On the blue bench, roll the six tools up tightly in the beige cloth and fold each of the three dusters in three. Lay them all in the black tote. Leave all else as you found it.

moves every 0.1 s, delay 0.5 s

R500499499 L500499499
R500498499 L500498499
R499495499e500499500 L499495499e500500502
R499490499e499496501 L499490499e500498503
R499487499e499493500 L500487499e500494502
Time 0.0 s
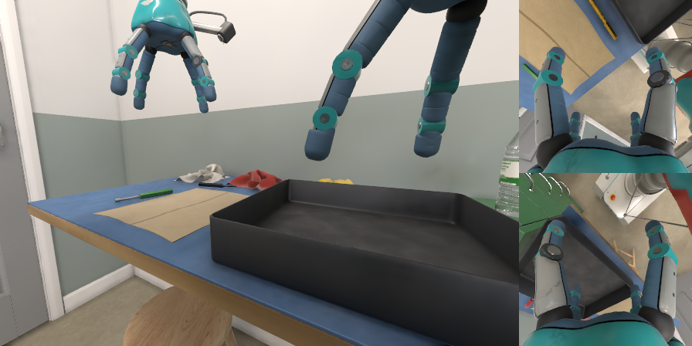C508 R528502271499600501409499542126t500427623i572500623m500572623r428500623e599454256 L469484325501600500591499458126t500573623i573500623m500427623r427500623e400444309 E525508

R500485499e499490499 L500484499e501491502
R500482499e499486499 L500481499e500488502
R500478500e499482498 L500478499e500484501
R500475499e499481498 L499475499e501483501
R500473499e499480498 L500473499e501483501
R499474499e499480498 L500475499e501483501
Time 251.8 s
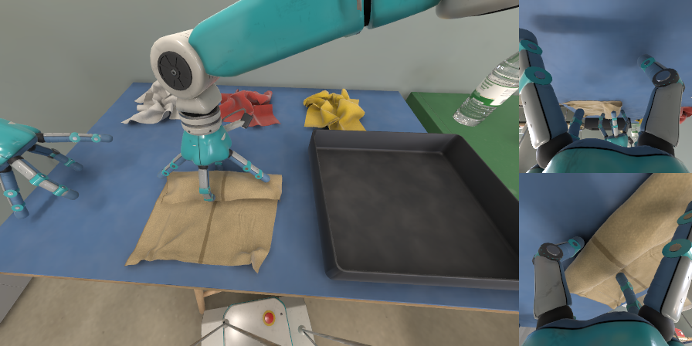C551 R480579305499599485497485401067t500453623i602500603m500534623r398500603e542495293 L412572302546589497442532575110t500562623i596500609m500439623r404500608e369492241 E491552

R503481496505507499500
R504482496506512499500
R505483496506513499500
R505484496505512499500
R504488497503509499500
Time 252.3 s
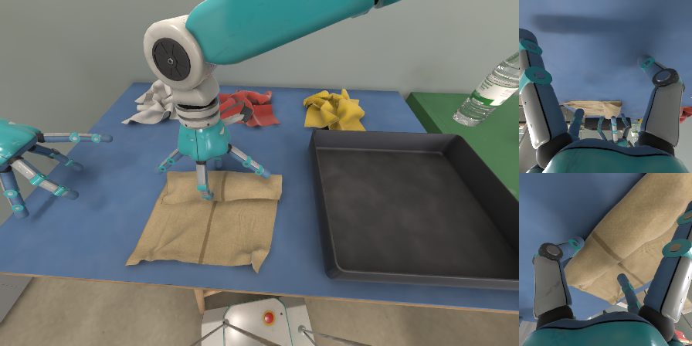C551 R480573304499599489496489401070t500453623i602500603m500536623r398500603e545490297 L412572302546589497442532575110t500562623i596500609m500439623r404500608e369492241 E491552

R502492497502506499500
hold
R500498499
hold
hold
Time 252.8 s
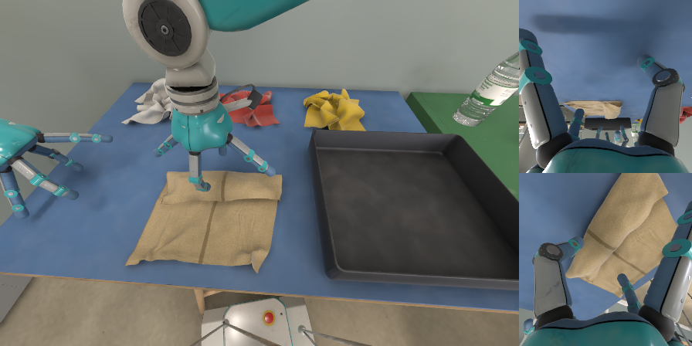C551 R482565302499600499476498403070t500453623i602500603m500536623r398500603e549483300 L412572302546589497442532575110t500562623i596500609m500439623r404500608e369492241 E491552

R501499497500502500500t500507500i494500506m500493500r506500506 L502498497501503500500t500491500m500506500
R503499495500504500500t500512500m500488500 L504497495503507501500t500486500m500511500
R505499493500507500500t500512500m500487500 L506497493504512503500m500511500
R505499492500509500500t500513500i498500502m500488500r502500502 L507496493505515503500m500511500
R505500491500509500500t500513500m500494500 L508496492505515503500t500497500m500511500
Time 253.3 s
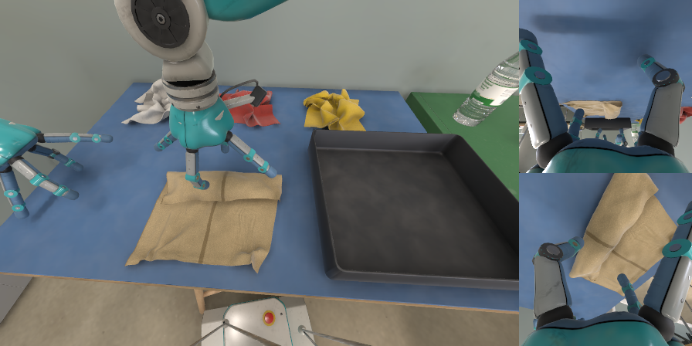C551 R482564302500600500472500404070t500453623i602500603m500536623r398500603e549483301 L412572302546589497442532575110t500562623i596500609m500439623r404500608e369492241 E491552

R505500491501510500500t500513500m500496500 L508496491505515503500t500497500m500511500
R505499490500510500500t500503499m500494498 L508496491506516503500t500495500m500512500
R506499490500509500500t500506497i498500502m500488495r502500502 L508496492506516503500t500493500m500512500
R506499491500509500500t500503499i499500500m500497499r501500500 L508496492505516503500t500490500m500512500
R505499490500510500500t500508498i499500501m500494497r501500501 L508496492505515503500t500488500m500513500
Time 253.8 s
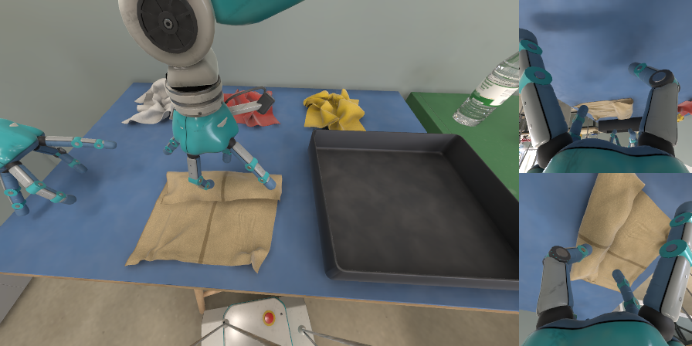C551 R484564299500600500460499408038t500471624i597500608m500522624r403500608e551483301 L415571299541591494459524588081t500548623i596500609m500453623r404500608e368490242 E491552

R505499490500510500500t500511497i497500503m500490495r503500503 L508496491506515503500t500488500m500513500
R505499491500510500500t500500501i503500497m500506502r497500497e502499501 L508496491506516504500t500488500m500506500
R505499491500510499500i503500498r497500497 L508496491505516504500t500487500m500506500
R505499491500509500500r497500497 L509496492505515503500t500497499m500506498r501500501
R506500490500509500500m500505502 L508496492505515503500t500494497i497500502m500514495r504500503
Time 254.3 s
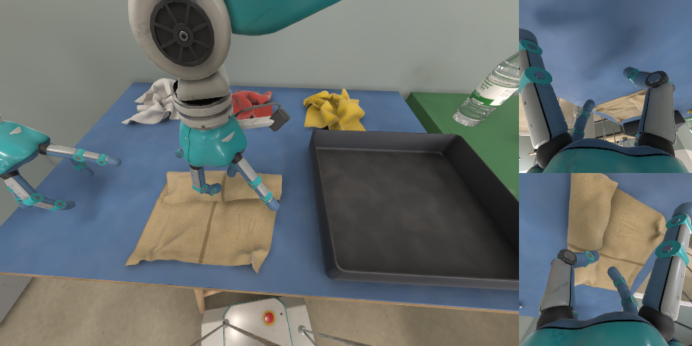C551 R487564293499600500443499418020t500481622i594500610m500514621r406500611e554485301 L420570294534594493486513598053t500537623i596500609m500470624r404500608e368489242 E491552

R506500490500509500500 L508496491505516503500t500498499i501500500m500503499r501500500
R505499491500510500500 L508496491506516503500t500492498i499500501m500507497r501500501e500495503
R504499492500510500500 L508497492506515503500t500490497i496500503m500510495r503500503
R504500492500509500500 L508497492505515503500t500503501i501500499m500497501r498500499
R505500492500509499500 L509497491505516503500t500503503m500492504
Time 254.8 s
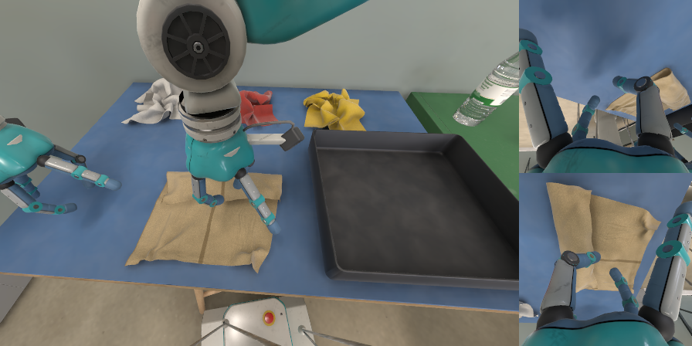C551 R490565288499600500429499430025t500481623i595500609m500519623r404500608e556485302 L424568290525597494515502599027t500523622i595500609m500482622r405500609e368487243 E491552

R505500492500510499500 L509497491505516503500
R504500492500510500500 L509498491504516503500
R504500491500509500500 L509499491503516502500
R505500490500509500500 L510499491502516502500m500499500
R505501490501510500500 L510500490502516502500
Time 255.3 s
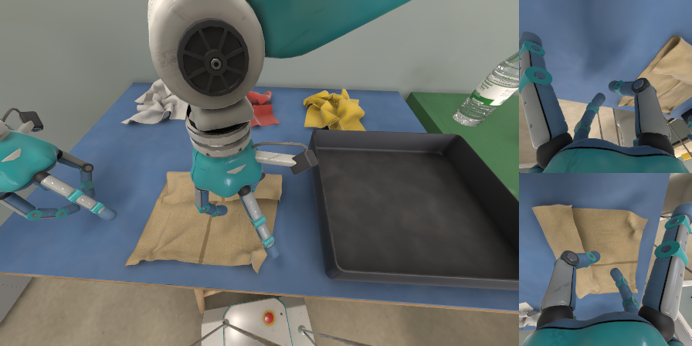C551 R492565284500600500417500444026t500481623i595500610m500520623r404500608e558487301 L428567286518598498544494589020t500519622i594500610m500486621r405500610e368486244 E491552

R505502490501510500500 L510500490502517502500
R505502489500509500500 L510500490501517502500
R506502489500509500500 L510501490501516502500
R506502490500510500500 L510501491502516502500
R505503490500510500500 L510501491502517502500
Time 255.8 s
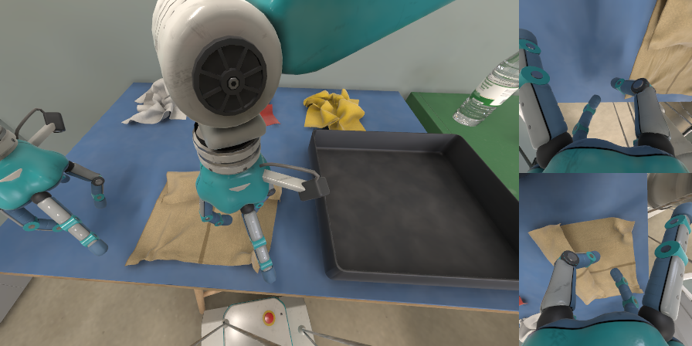C551 R495566279500600500407500462026t500481623i595500610m500520623r404500608e560490301 L434568280512599498572492569025t500520624i596500609m500480623r404500609e370486247 E491552

R504503490500510500500 L510501490501517502500
R504502491500509500500 L510501490501516502500e508500510
R504502490500509500500 L510501490501516502500
R504502491500510500500 L510501491502517502500
R504502491500510500500 L510501490502517502500
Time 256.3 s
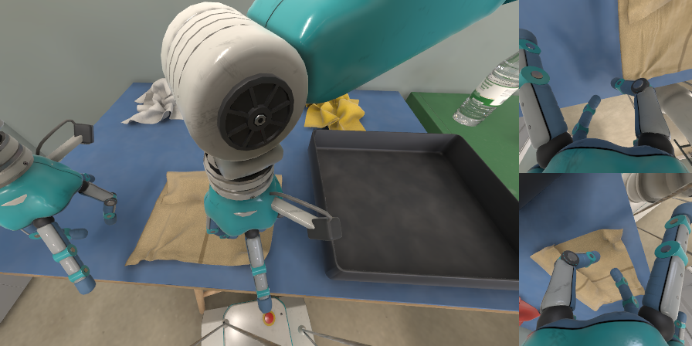C551 R498568274500600500402500478026t500481623i595500610m500520623r404500608e562494299 L438569276508600498589494545025t500520624i596500609m500480623r404500609e373488251 E491552

R505502491500509500500 L510501491501516502500
R504502491500508500500 L509501491501515502500
R503502492500508500500 L509500492501513501500
R503501494500506500500 L506500494501510501500
R502500496500504500500 L505500495501507501500
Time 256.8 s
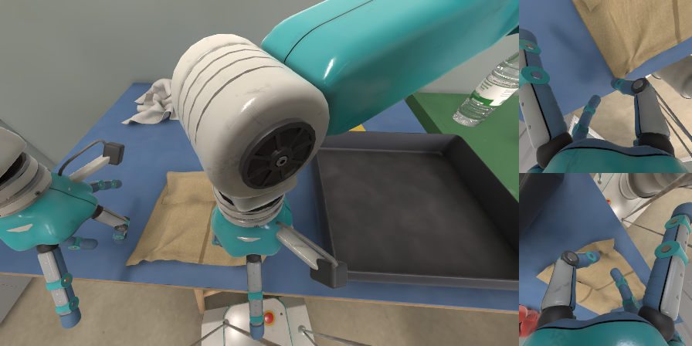C551 R500570268500600500400500498026t500481623i595500610m500520623r404500608e563498297 L444570270503600499599497511025t500520624i596500609m500480623r404500609e378489256 E491552

R501500498 L503499497500504501500
hold
R500499499 L500499500500500500500
hold
R500499499t500503500m500497500 L500500499t500496500m500504500
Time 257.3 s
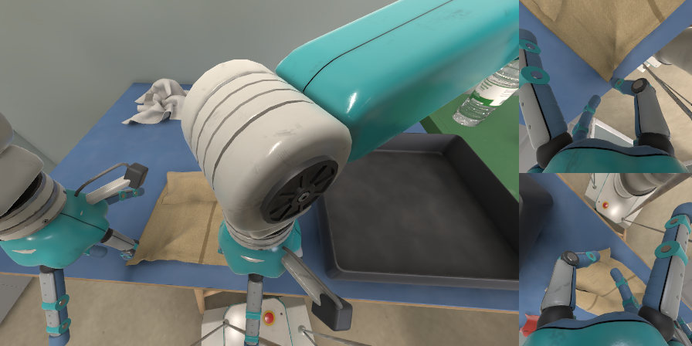C551 R502571265500600500400500509026t500481623i595500610m500520623r404500608e565501296 L448571268500600500600500492025t500520624i596500609m500480623r404500609e382491259 E491552

R500501499t500503499i501500499m500494498r501500501 L500502499t500495498m500506498
R499505500t500502500m500497500r500500501 L500504500t500497500m500503500
R498508500t500504499m500494498r501500501 L501507500t500495498i500500501m500506497
R498510499t500499501m500501501r500500499 L502510500t500501500i501500500m500499500
R498511499t500499501i502500498 L501511500t500501501m500499501
R499511499r498500498 L501510500t500502501
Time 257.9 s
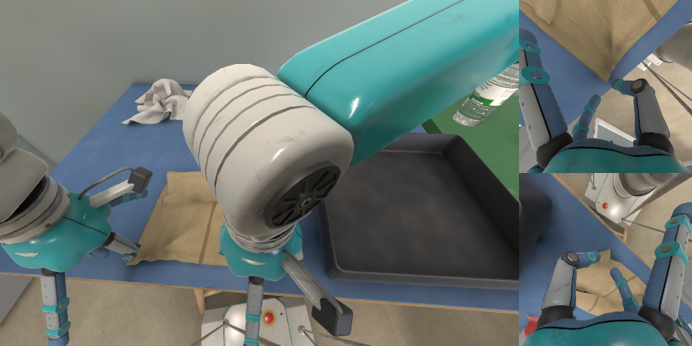C551 R502572265500600500400500510020t500483622i595500610m500516622r404500608e565502296 L448572267500600500600500490018t500516623i596500609m500484623r404500609e382491259 E491552

R500510499r498500498 L501509500
R500509500i503500497r498500498 L501508500
R499507500 L500506500
R499504499r498500498 L500504499
R500501499r498500498 L500502499
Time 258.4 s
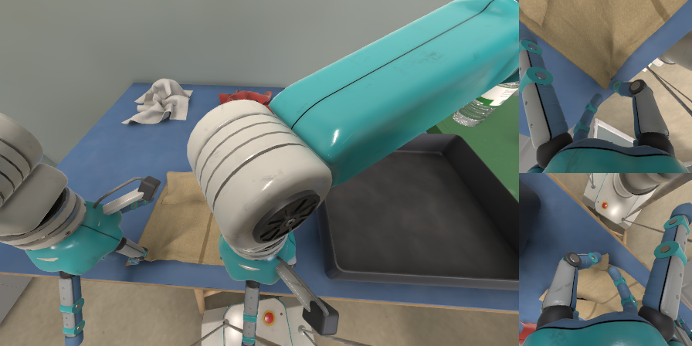C551 R501578265500600500400500510020t500483623i594500610m500516623r407500611e564505294 L449577268500600500600500491018t500516623i596500609m500484623r404500609e383495259 E491552

Rr498500498
Rr498500498
Rr498500498
Rt500505500i502500498m500496500r495500495 Lt500496500m500505500
Rm500495500 Lt500495500
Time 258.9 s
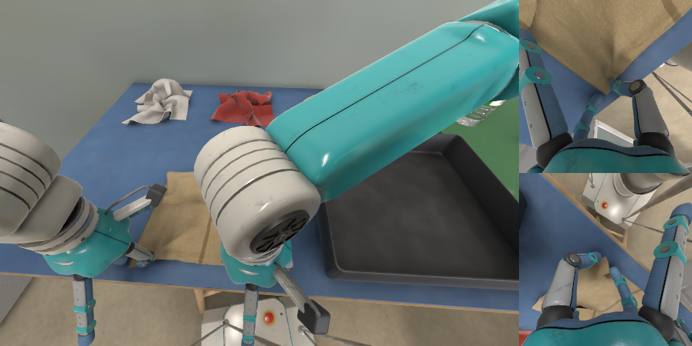C551 R501582265499600500400499510020t500483623i594500610m500516623r408500613e564507293 L449581268500600500600500490018t500516623i596500608m500484623r404500609e384497258 E491552

Rt500506500m500495500 Lt500495500m500505500
Rt500506500m500494500 Lt500495500m500505500
Rt500506500m500494500 L499499500t500495500m500505500
Rt500506500m500494500 Lt500495500m500505500
Rt500506499m500494499 Lt500495500m500506500
Rt500506499m500493501 Lt500495500m500506500
Rt500506500m500493502 L500500499t500494500m500507502
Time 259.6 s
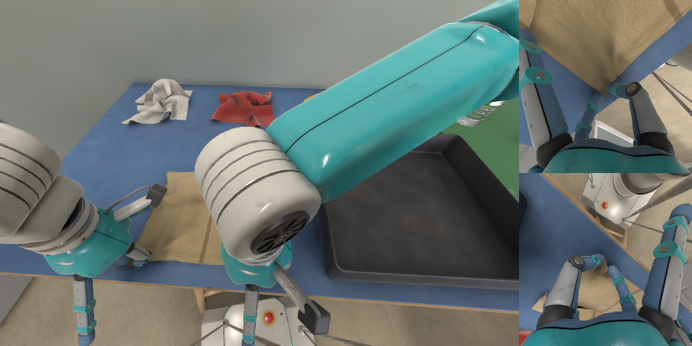C551 R501582265499600500400500510007t500490624i594500611m500511624r408500612e564507293 L449581268500600500600500490006t500509623i596500608m500490623r404500609e384497258 E491552

Rm500492500 Lt500496499m500508501
Rt500508496i502500498m500488495r497500497 Lt500490495i499500501m500512494
Rt500515491i499500501m500479489r499500499 Lt500484490i496500504m500521488r503500502
Rt500519487i496500503m500472483r502500502 Lt500482489i495500504m500526484r506500505
Ri495500504r504500503 Li495500504
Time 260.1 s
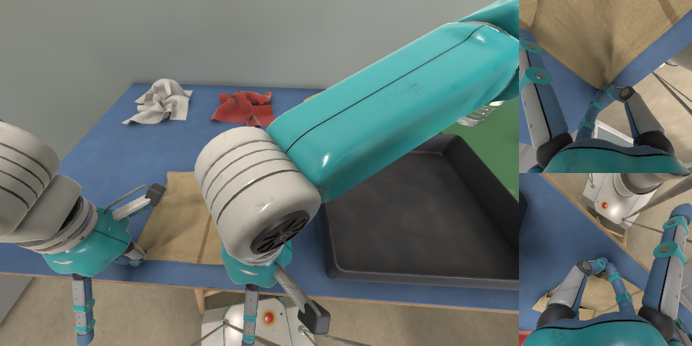C551 R501581265499600500400499509000t500496625i594500611m500505626r408500612e564506293 L449580268500600500600500490000t500506625i596500608m500494626r404500609e384496258 E491552

Ri494500504r504500503 Li495500504r505500504
Ri494500504r504500503 L499503499i495500504m500526483r505500504
Ri494500504r504500503 L498503499i495500504r506500504
Rt500518489i494500503 Li494500504r506500504
Ri494500503r502500501 Li496500502r504500502
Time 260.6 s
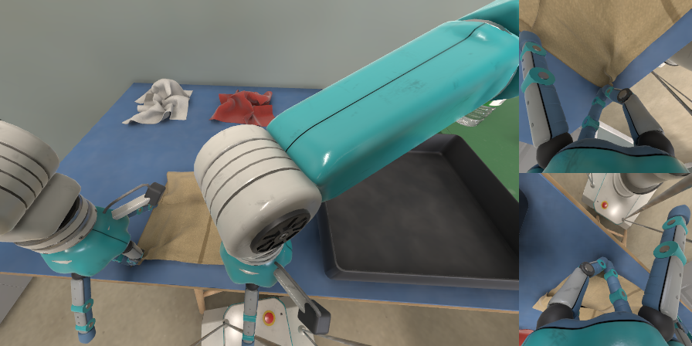C551 R501581265499600500400499510000t500496625i590500614m500503627r411500615e564506293 L449580268500600500600500490000t500503624i591500613m500496627r409500613e384496258 E491552

L498502499i498500501r504500502
Ri495500503 Li497500502r504500502
Ri495500502 Li495500503r505500503
Li496500502r505500502
Li498500501r504500502
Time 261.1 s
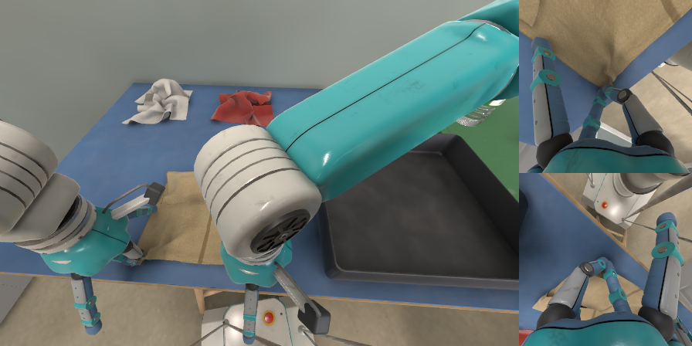C551 R501581265499600500400499510000t500496625i581500619m500503627r415500618e563506293 L448580268500600500600500490000t500504624i584500618m500497627r416500618e384496258 E491552

Li499500500
Li498500501r502500501
hold
Li497500501
R501499500 L498500500
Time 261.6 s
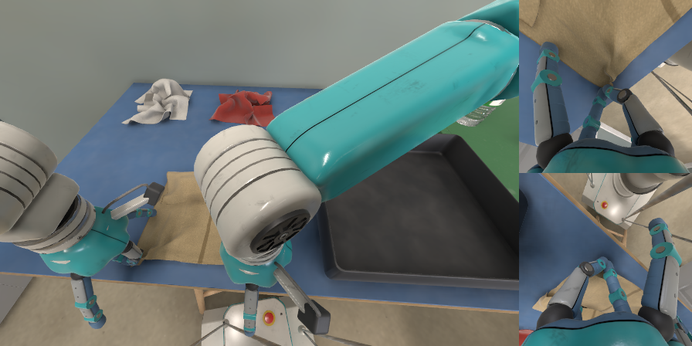C551 R500581265499600500400499509000t500496625i575500622m500503627r420500620e563506293 L448580268500600500600500490000t500504625i579500620m500497627r423500622e384496258 E491552

R501496500 L498498500
R501492500 L498494500i499500500
R502490500 L499490499
R503489500 L500488500
R503489501 L499489501
R502490501 L499490501
R502491501 L498491501t500500499i507500497m500502496r494500497
R502493500 L498493501i513500493r488500493
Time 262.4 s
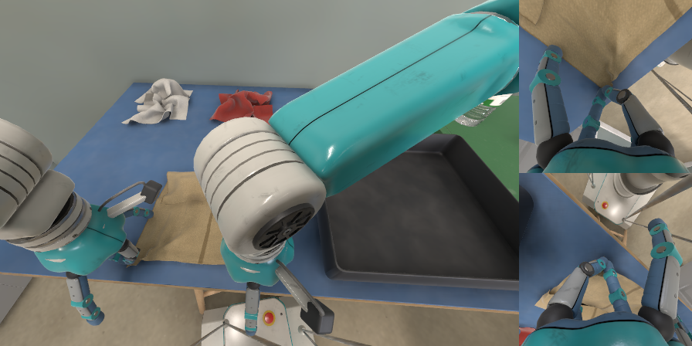C551 R501578265499600500400500509000t500496625i575500622m500503627r420500620e564505293 L448577268500600500600500490000t500502624i575500622m500495627r424500622e383495258 E491552

R502495500 L499495501t500500499i515500491r485500491
Rt500501498i506500497m500499498r493500495 L500497500t500497498i512500492m500507495r487500492
Rt500500498i512500494m500501497r489500492 Lm500507496
Ri515500491r487500491
Rt500502498i513500492m500498496r488500491 Lr499500499
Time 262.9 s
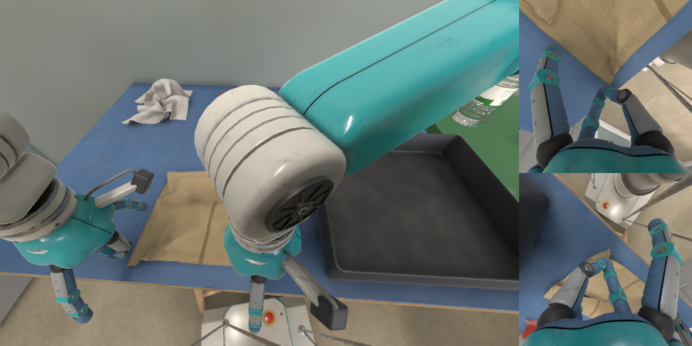C551 R502574266499600500400499510000t500496625i575500622m500503627r420500620e566503295 L447573269500600500600500491000t500504624i581500619m500494626r420500620e382492258 E491552

Rt500504497m500494495r492500494 Lr499500499
Rt500504498i502500499r497500497 Lt500498499
Rt500504498i497500502m500493496r500500499 Lr501500500
Rr501500501 Lr501500501
Rt500503498i497500502r505500503
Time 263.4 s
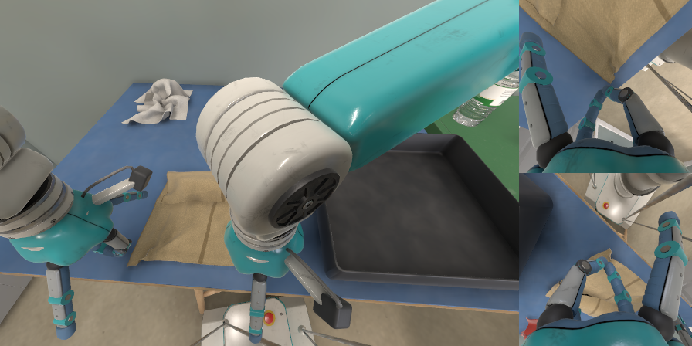C551 R503574266500600500400500510000t500495623i591500613m500506625r409500613e566503295 L447573269500600500600500490000t500503623i593500611m500493625r407500612e381491259 E491552

Ri497500502m500494496 Lt500499499m500506497
Rr504500503
Rr502500501 Lm500506496r499500499
Rr501500501 Lt500498498i499500501m500507496
Rt500502499m500494497 Lr499500499
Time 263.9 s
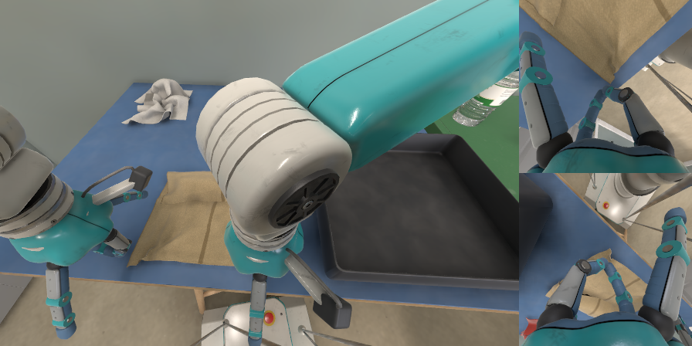C551 R503574266500600500400500510000t500496623i589500614m500506624r410500614e566503295 L447573269500600500600500490000t500503623i593500611m500493625r407500611e381491259 E491552

Lt500497498i497500502m500507496r502500502
Rt500501499m500495497 Lt500498499i497500502m500506496
R500499500t500494500i503500498m500503499r497500498 Lt500506500i499500500m500498498r501500501
R499499500t500483501i507500495m500515500r493500495 L501499499t500517501i505500497m500486500r497500498
R498499500t500478500i509500493m500521500r491500493 L502500499t500522501i506500496m500480500r496500497
R497500501t500483500 L503501499
R497500501t500492500m500511500 Lt500508500i502500498m500489500r497500497
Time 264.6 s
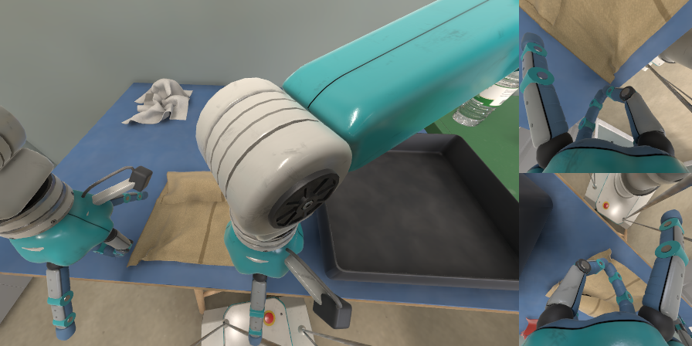C551 R503574266499600500400500510000t500496622i587500616m500506623r413500616e566503295 L447573269500600500600500490000t500504622i590500614m500494624r408500612e381491259 E491552

R497499500m500504500 L502500500i501500499
R497499500 L502500500m500499500
R497500501 L502500499i503500497
Rt500501500 L501500499t500499500
R499499500m500499500 L501500500
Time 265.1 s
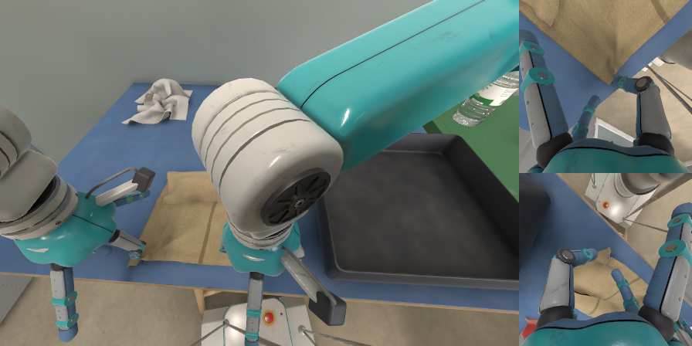C551 R502574267500600500400500510038t500474623i595500609m500525623r405500609e565503295 L448574269500600500600500490036t500525623i595500610m500476624r405500610e382492259 E491552

Rt500501500 Li502500498
Rt500501500
R500499499 Li502500498
hold
Rt500504500m500496500 Lt500495500m500506500
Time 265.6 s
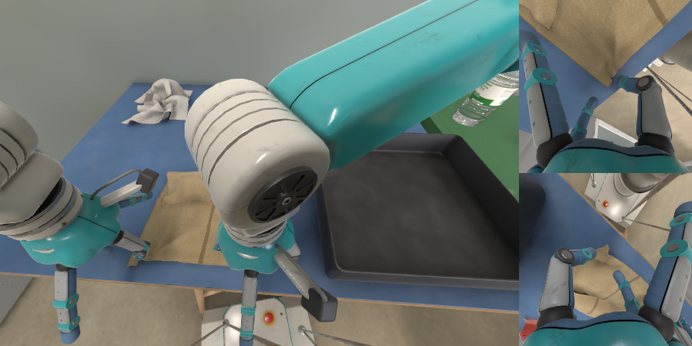C551 R500575267500600500400500510038t500474623i596500609m500526623r404500609e564503295 L449574269500600500600500490036t500525623i594500610m500475624r404500608e383493259 E491552

R501501500t500503499i499500501m500495498 L501500500
R501503501t500501500i501500500m500499500 L502503501t500497500m500504500
R501506502t500502499m500497499 L504505501t500495498i502500498m500508497r501500501
R502507502t500507498i497500502m500491497r503500502 L505506501t500498500i503500497m500502500r500500501
R502508501t500500501i499500500m500501500r499500500 L504507502m500501500
R501508500t500503499m500495498r501500501 L502507501
R500507500t500498501m500502502r498500498 L501506500m500499500e503502502
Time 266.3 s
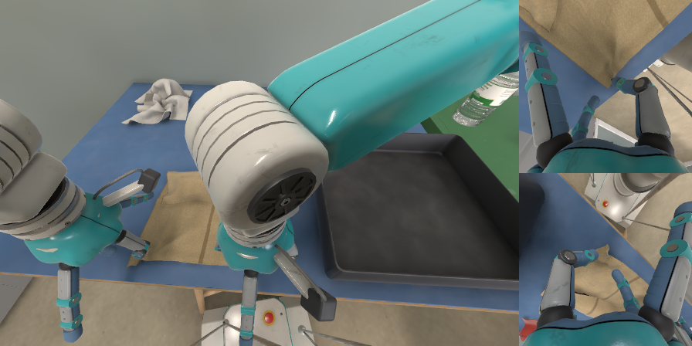C551 R500575268499600500400499510031t500478623i596500609m500522622r404500609e564503295 L449575270500600500600500491027t500520623i594500611m500479624r404500608e384494260 E491552

R500506500t500504498i503500498m500494498r501500501 L501506500r498500498
R500504500t500498501i504500496m500503502r499500500 L501504500r498500498
R500502499i503500497r499500499 L500502499
Ri503500498
Rr499500499 L500500499
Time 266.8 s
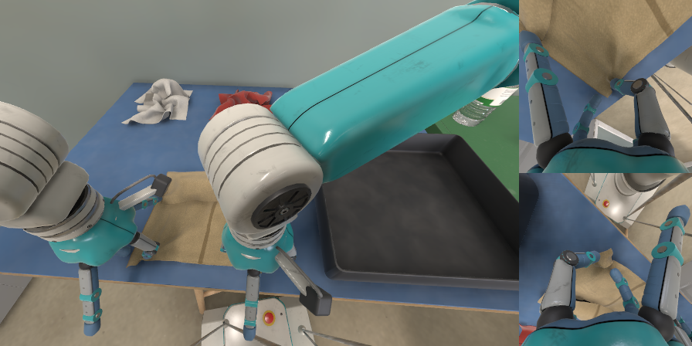C551 R501580268500600500400500510023t500481622i592500612m500518621r405500609e565505294 L451579270500600500600500490023t500518623i594500611m500482623r405500610e386496260 E491552

R500499500r498500498
Rr498500498 Lt500501500
Ri501500499r497500497
Rt500501500m500499500r497500498 Lt500499500i503500498m500501500
Rt500504500m500496500 Lt500496500m500504500
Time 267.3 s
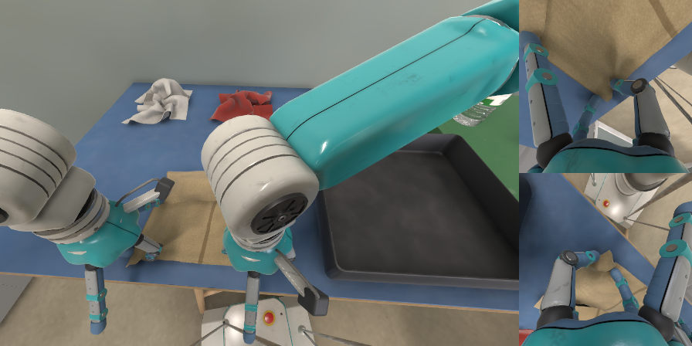C551 R501582268500600500400500509027t500480623i597500608m500520623r406500611e565506293 L451581271500600500600500490023t500518623i594500611m500482623r406500610e386497260 E491552

hold
Rt500504500m500496500 Lt500496500m500504500
Rt500504500m500496500 Lt500496500m500504500
Rt500504500m500496500 Lt500496500m500504500
Rt500504500m500495500 Lt500496500m500504500
Rt500504500m500495500 Lt500496500m500504500
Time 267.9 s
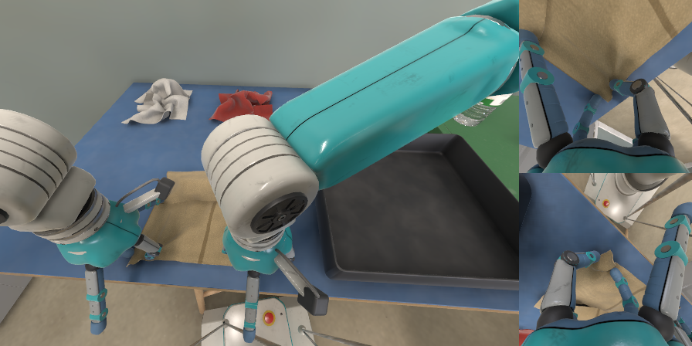C551 R501582268499600500400499510021t500483623i595500610m500517623r404500609e565506293 L451581271500600500600500490016t500515623i596500609m500485623r406500610e387497260 E491552

Rt500504500m500495500 Lt500495500m500504500
Rt500504500m500494499 Lt500495500m500504500
Rt500505500m500494499 Lm500504501
Rt500505500m500494499 Lt500500499m500505500
Rt500505500m500494500 Lm500506500
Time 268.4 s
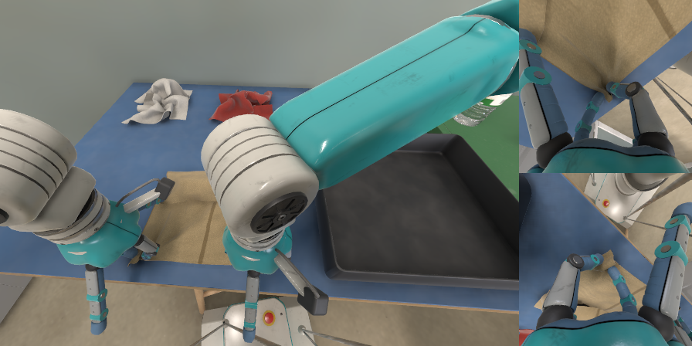C551 R501582269499600500400499510012t500488623i595500610m500513624r404500608e565506293 L451581271500600500600500490007t500510623i596500609m500490623r406500610e386497260 E491552

Rt500505500m500494500 Lm500507501
Rt500506500m500499499 Lm500507501
Rt500504499m500495498 Lt500494497m500506496r499500499
Rt500509495i500500499m500486493r502500502 Lt500488494i496500504m500512489r501500501
Rt500513491i498500502m500478487r505500504 Lt500483490i495500504m500519483r504500503
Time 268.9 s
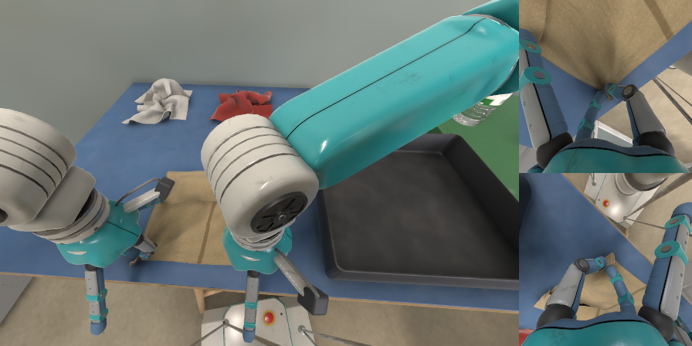C551 R501582269499600500400499510000t500494624i595500610m500508624r404500608e565506293 L451580271500600500600500490001t500509624i596500609m500495624r405500610e386496260 E491552

Rt500516489i495500504m500474484 Lt500484491i495500504r506500505
Ri494500504r505500504 Lt500486492i495500504m500521485r506500505
Ri494500504m500475484r505500504 Li495500504r505500504
Ri494500504r505500504 Li494500504r504500503
Ri494500504r506500504 Li494500504r503500502
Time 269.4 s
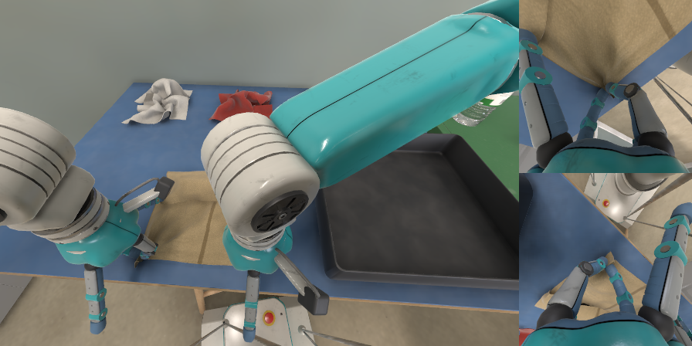C551 R501581269499600500400499510000t500495625i593500611m500508625r405500610e565506293 L451580271500600500600500490000t500508623i594500611m500496624r407500611e386496261 E491552

Ri494500503r506500504 Li494500504
Ri494500503r506500504 Li494500503
Ri495500503r506500503 Li495500503r501500501
Ri495500503r504500502 Lr502500501
Li496500502
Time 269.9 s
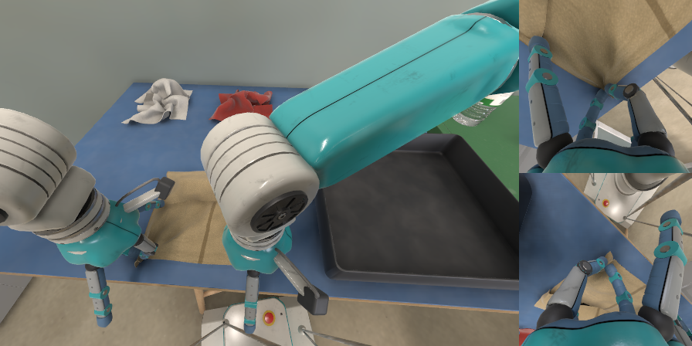C551 R501581269499600500400499510000t500495625i585500617m500507625r413500616e565506293 L451580271500600500600500490000t500508623i586500617m500496624r414500617e387496261 E491552

Ri498500501r503500501 Li498500501r501500500
hold
Rr503500501 Li499500500
Rr502500501
Li498500501
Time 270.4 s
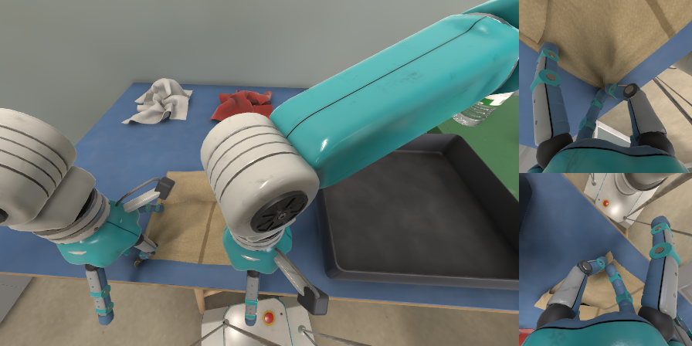C551 R501581269499600500400499510000t500495625i577500622m500507625r420500620e565506293 L451580271500600500600500490000t500508623i579500620m500496624r418500619e387496261 E491552

Li498500501
R501498500 L499498500
R501494501 L499494500
R501487502 L500488502
R501482503 L500483503
R501481505 L501481504
R500481506e501486508 L501481506
R500482508500499500500 L500482508500501500500
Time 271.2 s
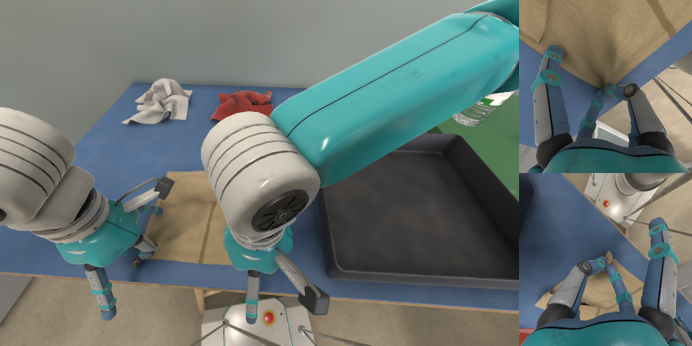C551 R501580269500600500400500510000t500495625i576500622m500507625r424500622e565505294 L451579271500600500600500490000t500508623i575500622m500496624r420500621e386496261 E491552

R501483509500498500500 L500483509
R501483510500498500500 L501483510500501500500
R501483511500498500500 L501484510
R501485512500498500500 L501485512500501500500
R501486513500498500500 L500486513
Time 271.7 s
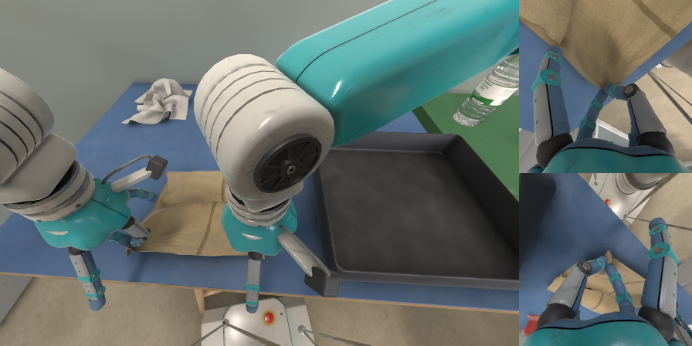C551 R501571272499600500400499509000t500495625i576500622m500507625r424500622e566499297 L451570274500600500599500490000t500508623i575500622m500496624r420500621e385490263 E491552

R501487514500497500500 L500486514500501500500
R501488514500497500500 L501487514500502500500
R501489515500498500500 L501489515
R501490516500497500500 L501490515501501500500
R501491517500497500500 L501491516501502500500
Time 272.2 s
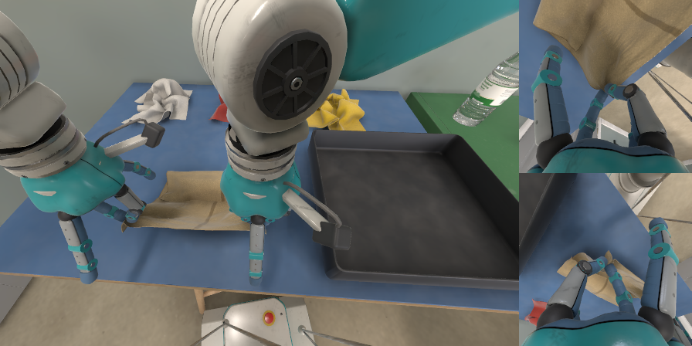C551 R502563279499600500400499505000t500495625i576500622m500507625r424500622e569492301 L451562280500600500599500488000t500508623i575500622m500496624r420500621e385484265 E491552

R501493518500497500500 L501493517
R501494518500497500500 L501495518500502500500
R501495517500497500500 L501495518
R502497517500496500500 L501496518500502500500
R502499518501496500500 L501498518
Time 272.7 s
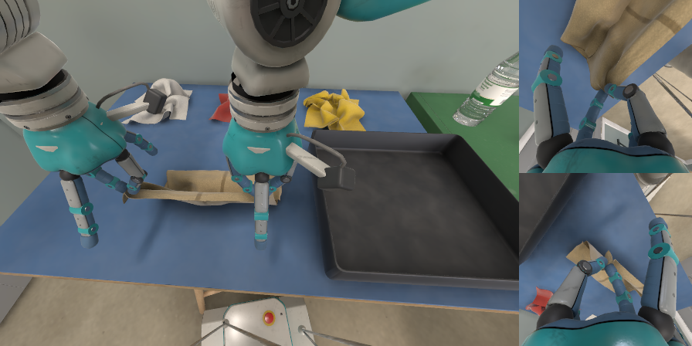C551 R502557289499600500400499499000t500495625i576500622m500507625r424500622e571487303 L452556290500600500599500485000t500507622i575500622m500496624r420500621e387480268 E491552

R501500518501497500500 L502501518500502500500
R501502518500497500500 L501503518
R501504518500496500500 L501504517501502501500
R501506517500496500500 L501505516
R501507515500496500500 L501507516500502500500
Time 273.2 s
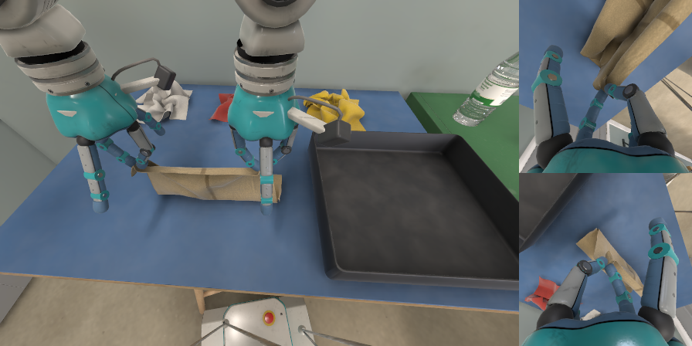C551 R503556299500600500400500492000t500495625i576500622m500507625r424500622e573484304 L452555300501600500598499482000t500507622i575500622m500496624r420500621e390479271 E491552

R501509514500496500500 L501509515500502500500
R501510513500497500500 L501510512501502500500
R501510511500497500500 L501510510
R501508508 L501508508500501500500
R501506505501498500500 L501506505500501500500
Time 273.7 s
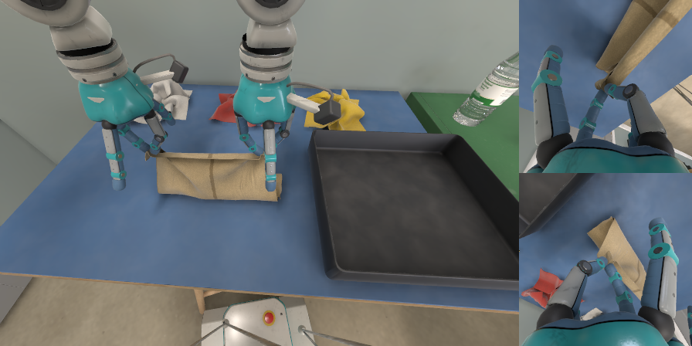C551 R504559308500600500401500486000t500495624i576500622m500507625r424500622e572484303 L453558309500600500598500479000t500507622i575500622m500496624r420500621e395480274 E491552

R501503502 L501503502
R500500500
hold
hold
hold
